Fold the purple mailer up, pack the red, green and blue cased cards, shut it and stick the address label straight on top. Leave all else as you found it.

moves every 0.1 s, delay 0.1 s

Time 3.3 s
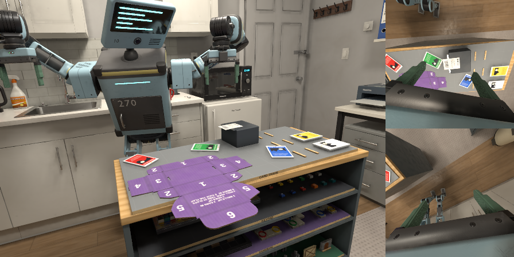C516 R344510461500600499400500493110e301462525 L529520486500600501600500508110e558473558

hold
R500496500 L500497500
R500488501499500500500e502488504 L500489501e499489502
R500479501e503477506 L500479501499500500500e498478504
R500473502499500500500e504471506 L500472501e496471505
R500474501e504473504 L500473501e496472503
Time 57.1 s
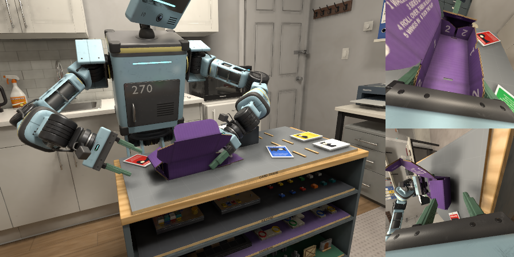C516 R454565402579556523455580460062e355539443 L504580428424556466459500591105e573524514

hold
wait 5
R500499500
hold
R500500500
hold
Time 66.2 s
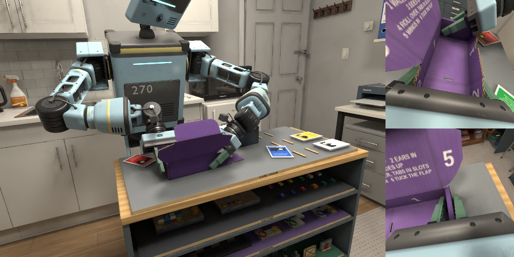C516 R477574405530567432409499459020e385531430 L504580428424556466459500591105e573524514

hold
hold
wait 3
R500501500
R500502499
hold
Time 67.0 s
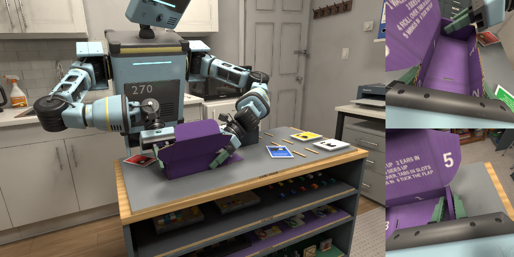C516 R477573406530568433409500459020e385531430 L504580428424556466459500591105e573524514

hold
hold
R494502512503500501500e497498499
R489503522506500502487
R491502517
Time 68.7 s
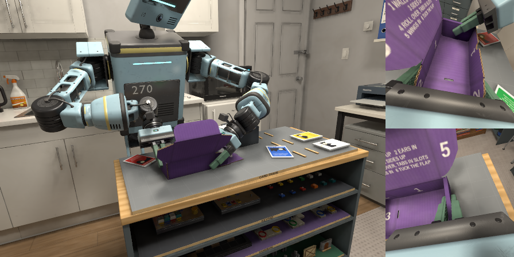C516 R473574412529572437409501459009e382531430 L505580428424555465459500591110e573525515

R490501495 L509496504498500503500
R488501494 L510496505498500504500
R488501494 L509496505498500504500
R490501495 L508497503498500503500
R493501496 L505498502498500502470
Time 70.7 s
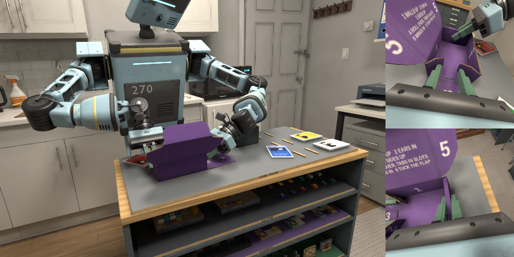C516 R467574409529572437409501459009e375530431 L498577425420547463458500591050e570529513

L494500497500500500513e498497495
L496500498
R501501501500499500500 L497500498
hold
R502501501 L498498499500500500490
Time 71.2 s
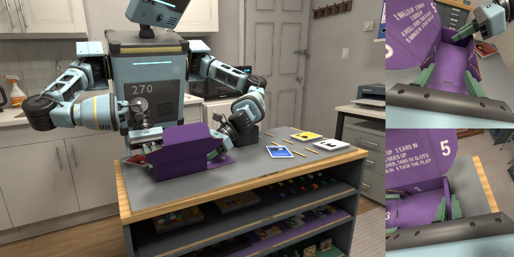C516 R466574409528572437409500460009e375530431 L496577424420547463458500591070e569528512

L500489501500500500490
L504479503499501500490
L514469507495503497481
L522466511489507492460
L523475511481511487460
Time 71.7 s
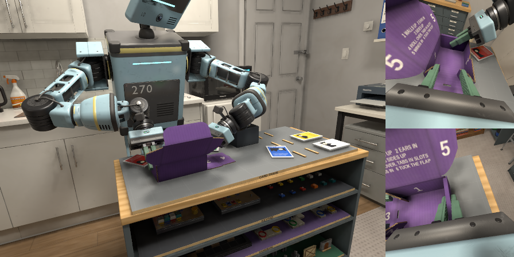C516 R466574409529572437409500459009e375529431 L500567426420548463461507592035e574522516

L520489509475514483472e510492516
L517498508473516481500e508495514
L516499508473517480500
L515500508474517480500
L516500508474517480500
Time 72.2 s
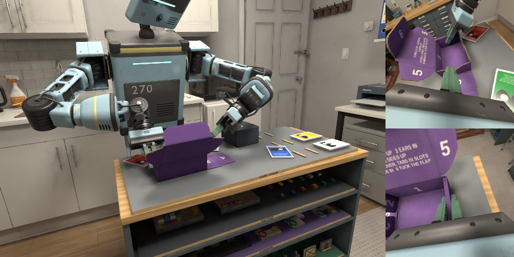C516 R467574409529572437409500459009e375530431 L510562430426554460496556583000e579519523

L516501507475518480500
L516502508476519480500
L518502508476519479500
L520505510477519479500e505496514
L524510512480518478500
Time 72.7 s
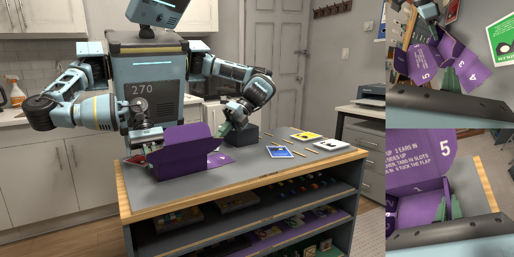C516 R467574409529572437409500459009e375530431 L518563434432559458540579547000e581520529

L529516514483516479500
L529522514491510485500
L525523512498503491500
L515515507
L506505502501500499500
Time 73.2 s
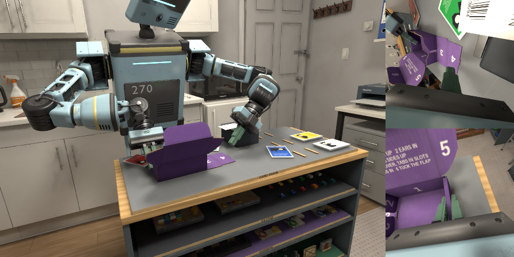C516 R467574409529572437409500459009e375529431 L532572440441568457570570516000e583519537

L500500500
hold
hold
hold
R500498500502500496500 L499509500502500496500
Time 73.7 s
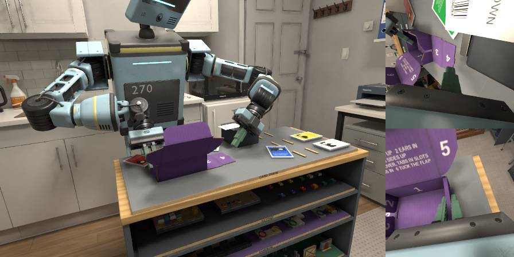C516 R467574409529572437409500459009e375529431 L533573441442569457570569516000e583519537

R499495499504500492500 L497516500504500492500
R498494498504500491500e484496501 L495512499504501491500
R498494498503500493500 L495504497503500492500
R499496499502500496500 L489502494
L484501492501500499500e497499486
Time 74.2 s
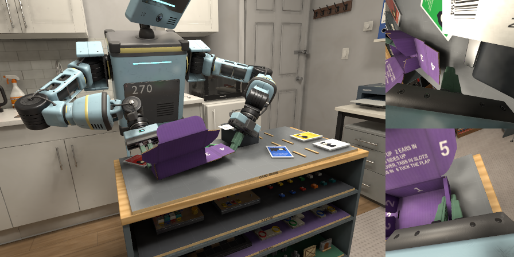C516 R466571409538571441410514459009e369528432 L530577440451578461579559519000e582519532

R500501500499500501500 L484496493500500501500e498498489
R501502500498500502500 L488488494499500503510
R502502501498499503500 L489486495498501505509
R503503502498499504500 L489487495497501507524
R503503502498500505500 L491491495495501510500
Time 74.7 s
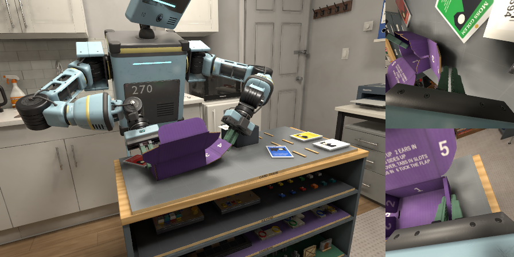C516 R466573409534572439409508459009e371529431 L523572437446574460575564517014e582518529

R502503502498500505500 L492494495494502513540
R502503501498499504500 L489497493493503515500
R502503501498500503500 L486497490492503515519
R500502500499500502500 L482494488494502511500
L478492487497501506500
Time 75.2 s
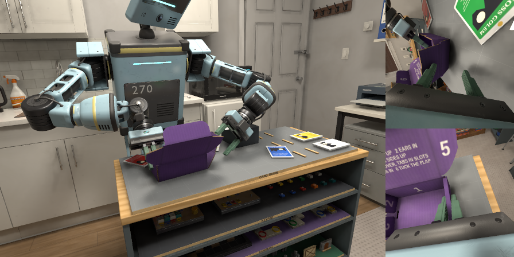C516 R467574409529572437409501459009e375529431 L518570433429555456559581507062e579526530

L477493486501500500500e495496481
R500501500 L477495485504498495497e496487475
L478499486508497488500e496477468
L480503488511496482494
L484504488513495477500
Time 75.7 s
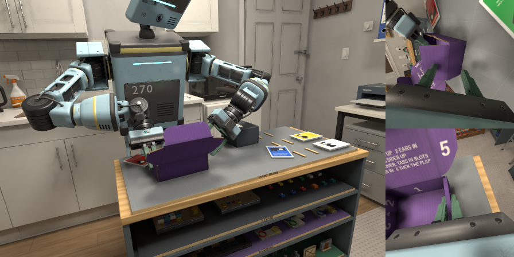C516 R467574409529572437409501459009e375529431 L506568427436564458565574514055e576523519

L486505489514494475495
L490506491514494474500
L494507494514494473495
L498508497514494474500e466475459
L500509499513495475495
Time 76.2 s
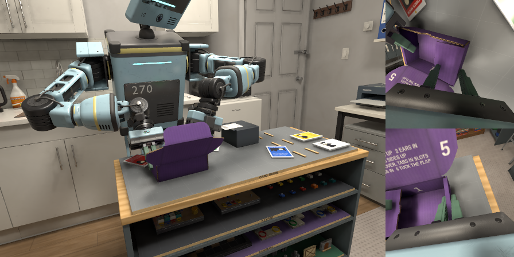C516 R467574409529572437409500459009e375529431 L500571422481595475589527536045e561505492

L501510501512495476500
L502510502510496478491
L504510503509497483500
L503510503507498487487
L504510503505498490500
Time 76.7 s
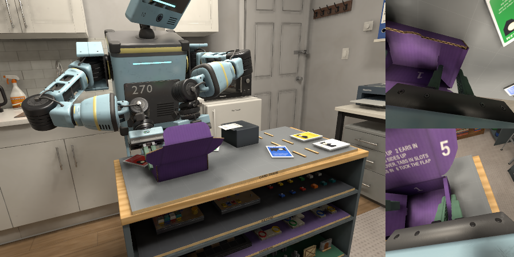C516 R467574409529572437409500459009e375529431 L502574423517598490590489543028e546500482

L502509503504499494490
L503510503503501497490
L505511504502503499490
L505511504501503501500
L504511503501502503500
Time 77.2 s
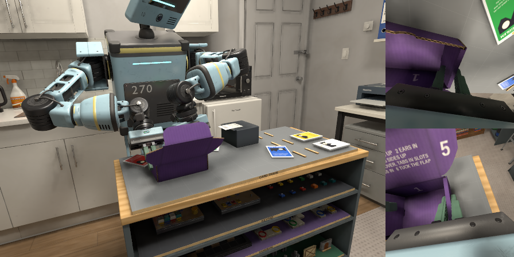C516 R466574409529572437409501459009e375529431 L503574424524597492589482542022e543500480

L503512503499501506490
L502512502497501510490e516506510
L501512502496501513492
L500512501496501512500
L501512502499500505500
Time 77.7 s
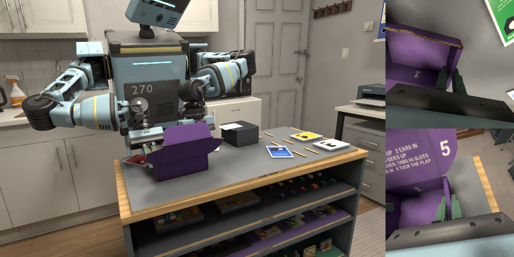C516 R466574409529572437409500459009e375529431 L503574424505599484591503541012e553501486

L501512502502500498500
hold
L501512502502500499490
L501512502502500500500
L501512502502500499495
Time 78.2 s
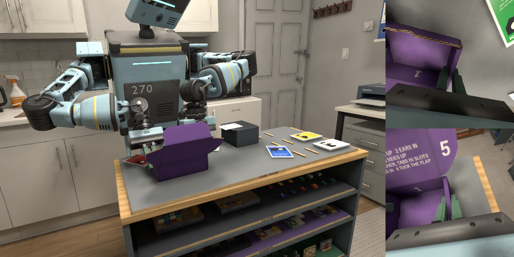C516 R466574409529572437409500459009e375529431 L503575424506599484591501541009e552501486

hold
hold
hold
L500510501501500501510
L500507501500500499506
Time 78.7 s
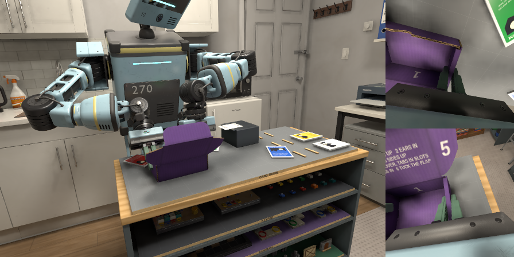C516 R466574409529572437409500459009e375529431 L503576424507599485591499541016e552501485

L500496498496500497500
L502496496488500491500
L505501494479500485500
L505503493474501484500
L504502492473502486495e497503498
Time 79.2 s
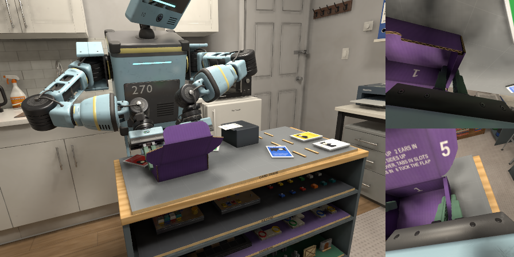C516 R467574409529572437409501458009e375529431 L505576422524588459591494541015e552501485

L504501492474502486500
L504501492477502487497
L503503494486501492500
L502507497495499496500
L502511498
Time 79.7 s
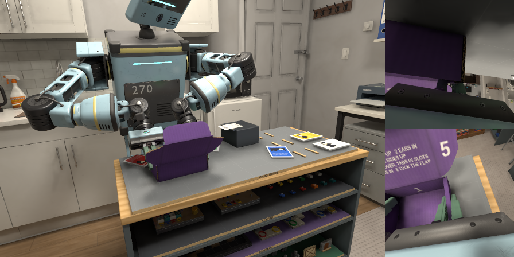C516 R467574409529572437409500459009e375529431 L506576419534565432591494540011e550504484

L502516498
L503519499
L503519500502499497507e493507496
hold
hold
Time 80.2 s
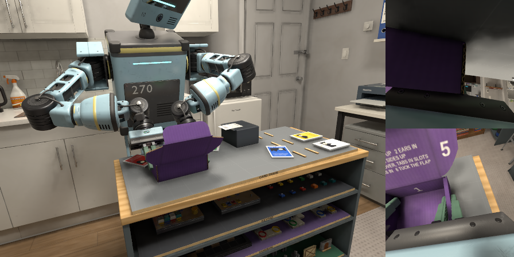C516 R467574409529572437409500459009e375529431 L506578419534566433591493540012e549505484

hold
hold
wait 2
L502511499499498498511
L502506499499498499500
L501500498498499500500
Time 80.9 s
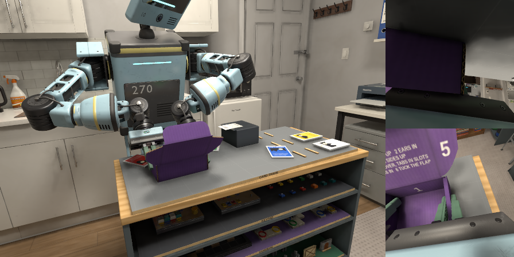C516 R467574409529572437409500459009e375529431 L506579419533567434591494540022e550505484

L500492499497499501500
L497485504500499504500
L495483510504499507500
L496489508504500505500
L499497504
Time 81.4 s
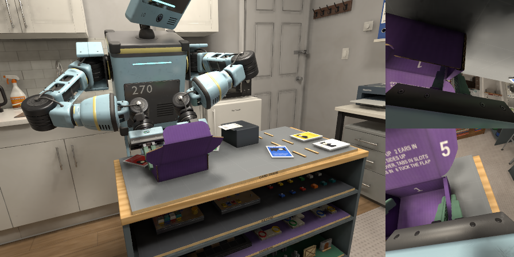C516 R467574409529572437409501458009e375529431 L504572422528572436591500541022e553502486

hold
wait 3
L500502500
hold
L500502499e497498498
hold
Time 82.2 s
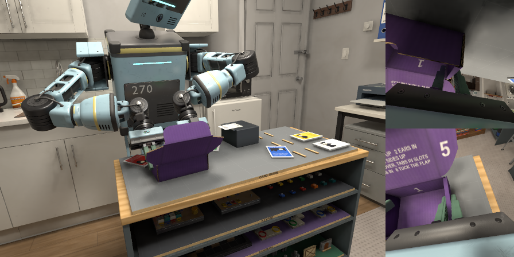C516 R467574409529572437409501458009e375529431 L504573422528572436591500541022e553502486

hold
hold
R500501500500500501519 L499490506502501503500
R500500500 L497477511504503506500
R500496500 L497463515505506507500e519473516
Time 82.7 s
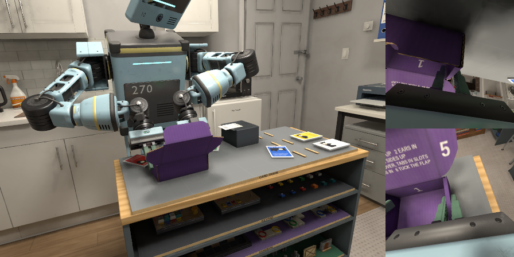C516 R467574409529572437409500458021e375529431 L504570424526574438592502540022e556498488

R499489501501499499500 L497454517506508505540e519465518
R495477507506496497500 L500443515506509500540e513458517
R491468514512492496540 L503438513507510495540e507455516
R490460521513490501540 L505434513507511492540e504453518
R491460526513490508540 L507436515508513490529e502455520
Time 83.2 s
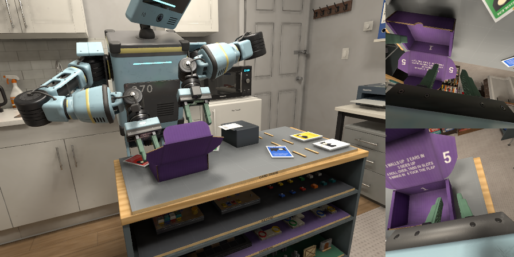C516 R464563413536577448413509452049e368521429 L504541431516581443597499525068e563476497

R494471528514488517534 L511444521512519487500e505462523
R494487527515485524500 L514456527516525483500
R494506523516484527500 L515472531517530482500
R493522519518483527500 L515486532519532482500
R494529516519483525500 L516494532519533483500
